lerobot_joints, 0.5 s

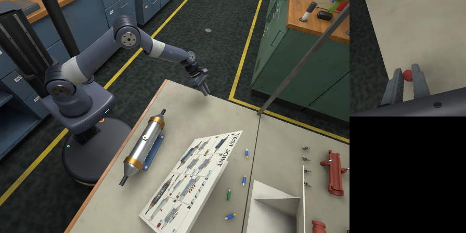R joints -57 64 52 -49 45 -99, 542 521 59, 68 7 -73, 10 -100 0, 17. Torso joints 455. Base. Camera 754 -156 785, -29 48 -83, 79 60 8
{"j1.pos": -56.8, "j2.pos": 63.9, "j3.pos": 52.2, "j4.pos": -49.0, "j5.pos": 45.0, "j6.pos": -98.5, "grip.pos": 15, "t1.pos": 454.7, "forward.pos": 0.0, "left.pos": 0.0, "turn_left.pos": 0.0}

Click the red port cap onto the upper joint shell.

{"j1.pos": -55.5, "j2.pos": 58.1, "j3.pos": 60.9, "j4.pos": -50.7, "j5.pos": 43.4, "j6.pos": -97.3, "grip.pos": 10, "t1.pos": 454.8, "forward.pos": 0.0, "left.pos": 0.1, "turn_left.pos": 0.0}
